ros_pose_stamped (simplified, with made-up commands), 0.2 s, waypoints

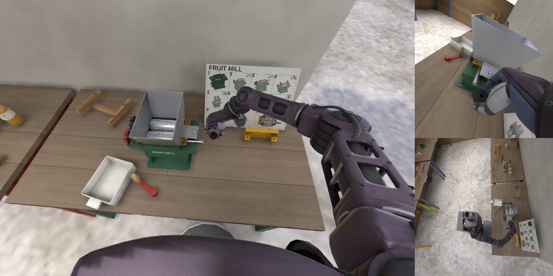R 489 10 180, -26 4 -97, 18 98 0, 15, tips 13 19 104, 12 56 105, 6 38 52, -8 36 47, -19 35 43. Base. Head 4 58. Camera 120 3 745, 53 4 -85, 8 -100 0
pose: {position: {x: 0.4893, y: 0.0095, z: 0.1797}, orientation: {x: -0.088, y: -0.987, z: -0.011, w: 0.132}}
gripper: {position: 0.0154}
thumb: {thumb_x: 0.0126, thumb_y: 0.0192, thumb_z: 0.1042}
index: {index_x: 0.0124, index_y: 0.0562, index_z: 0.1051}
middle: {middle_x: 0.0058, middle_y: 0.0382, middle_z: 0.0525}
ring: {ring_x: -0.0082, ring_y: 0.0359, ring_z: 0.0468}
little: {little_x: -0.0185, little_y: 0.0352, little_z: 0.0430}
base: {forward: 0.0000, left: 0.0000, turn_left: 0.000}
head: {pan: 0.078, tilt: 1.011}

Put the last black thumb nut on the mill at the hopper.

pose: {position: {x: 0.4997, y: 0.0564, z: 0.2072}, orientation: {x: -0.062, y: -0.990, z: -0.009, w: 0.128}}
gripper: {position: 0.0004}
thumb: {thumb_x: 0.0135, thumb_y: 0.0326, thumb_z: 0.1006}
index: {index_x: 0.0143, index_y: 0.0432, index_z: 0.1014}
middle: {middle_x: 0.0058, middle_y: 0.0382, middle_z: 0.0524}
ring: {ring_x: -0.0082, ring_y: 0.0360, ring_z: 0.0465}
little: {little_x: -0.0183, little_y: 0.0353, little_z: 0.0430}
base: {forward: -0.0001, left: 0.0002, turn_left: 0.000}
